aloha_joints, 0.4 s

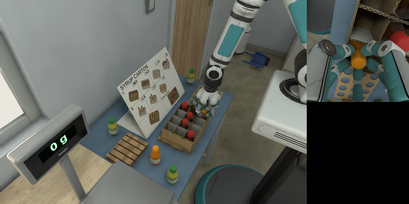R joints -8 29 141 -5 10 49, 375 43 110, 1 -1 -100, 81 -59 2, 29, tips 0 -23 146, 21 -7 146, 13 18 146, -13 18 147, -21 -6 146. Torso joints 794. Base. Camera 201 803 870, 38 -62 -69, -85 -53 1
[-0.144, 0.500, 2.460, -0.084, 0.174, 0.852, 0.18, 0.000, -0.023, 0.146, 0.021, -0.007, 0.146, 0.013, 0.018, 0.146, -0.013, 0.018, 0.147, -0.021, -0.006, 0.146, 0.794, 0.000, 0.000, 0.000]

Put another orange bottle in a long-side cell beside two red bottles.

[-0.136, 0.385, 2.466, -0.075, 0.277, 0.861, 0.18, 0.000, -0.022, 0.146, 0.021, -0.007, 0.146, 0.013, 0.018, 0.147, -0.014, 0.019, 0.147, -0.021, -0.006, 0.146, 0.794, 0.000, 0.000, 0.000]
